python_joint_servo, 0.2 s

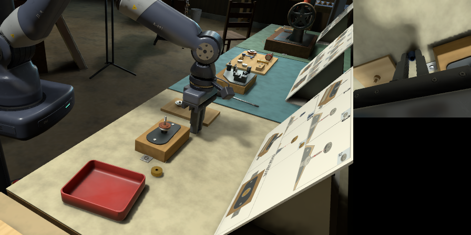R joints 1 53 60 0 67 -162, 632 -7 14, 1 -1 -100, -32 -95 0, 16. Torso joints 437. Camera 702 -700 424, -16 86 -49, 97 23 9
arm.servo_j([0.011, 0.921, 1.050, -0.005, 1.163, -2.824])
arm.gripper.move(0.016)
torso.move(0.437)

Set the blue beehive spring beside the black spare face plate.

arm.servo_j([0.011, 0.921, 1.049, -0.006, 1.165, -2.824])
arm.gripper.move(0.030)
